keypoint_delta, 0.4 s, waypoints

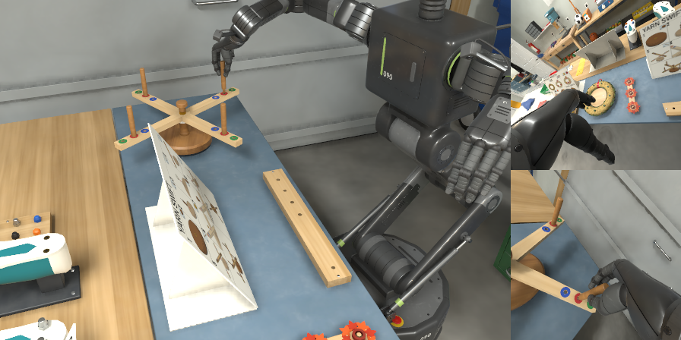R -107 660 1507, 0 100 0, -68 0 73, 8, tips 15 35 124, 24 57 125, 6 58 125, -10 43 56, -22 42 51. L 362 468 653, -1 100 0, 70 0 71, 96, tips 15 12 123, 21 -106 124, 4 -106 125, -13 -107 122, -28 -104 102. Base. Camera 852, 0 58 82, 100 0 0

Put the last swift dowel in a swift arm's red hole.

R502505501492499504502499492t501511497i499495498m500494497r500500500l501500500 L500500500 B500500500
